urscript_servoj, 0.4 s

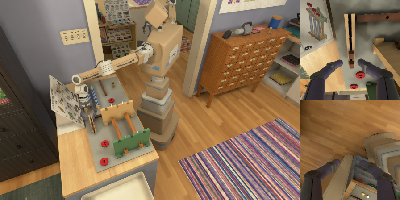R joints 146 58 -117 133 -84 25 1, 314 -348 325, 17 0 -99, -93 34 -16, 44, tips 0 -31 146, 0 30 147. L joints 100 70 -134 51 -73 10 123, 230 720 108, -22 19 -96, -64 -77 0, 34, tips 0 26 146, 0 -25 147. Torso joints 517. Base. Camera -518 1306 1116, 30 -66 -69, -90 -44 3
servoj([2.5542, 1.0102, -2.0486, 2.3193, -1.4599, 0.4385, 0.0136]) # right
rq_move(165) # right
set_thumb([0.000, -0.031, 0.146]) # right
set_index([0.000, 0.030, 0.147]) # right
servoj([1.7531, 1.2253, -2.3428, 0.8986, -1.2696, 0.1699, 2.1508]) # left
rq_move(187) # left
set_thumb([0.000, 0.026, 0.146]) # left
set_index([0.000, -0.025, 0.147]) # left
set_torso([0.517])
set_base([0.000, 0.000, 0.0000])

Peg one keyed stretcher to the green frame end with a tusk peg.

servoj([2.5518, 1.0103, -2.0495, 2.3204, -1.4583, 0.4358, 0.0147]) # right
rq_move(164) # right
servoj([1.5626, 1.2169, -2.2060, 0.8291, -1.2121, 0.1704, 2.1275]) # left
rq_move(186) # left
set_base([0.000, 0.000, 0.0002])
